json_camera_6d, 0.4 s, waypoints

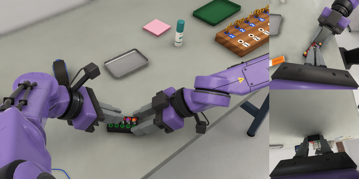R 10 86 664, -75 39 53, -8 74 -67, 39. L -46 65 631, 67 25 70, 40 68 -62, 8. Camera 574, -2 -67 -74
{"right": {"position": [0.010, 0.086, 0.664], "rotation": [0.652, 0.545, 0.528, -0.082, 0.742, -0.665], "gripper": 0.039}, "left": {"position": [-0.046, 0.065, 0.631], "rotation": [0.632, -0.692, -0.350, 0.396, 0.676, -0.622], "gripper": 0.008}}

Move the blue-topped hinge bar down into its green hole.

{"right": {"position": [0.010, 0.086, 0.664], "rotation": [0.652, 0.545, 0.527, -0.084, 0.743, -0.664], "gripper": 0.029}, "left": {"position": [-0.046, 0.066, 0.633], "rotation": [0.637, -0.690, -0.343, 0.396, 0.675, -0.623], "gripper": 0.005}}
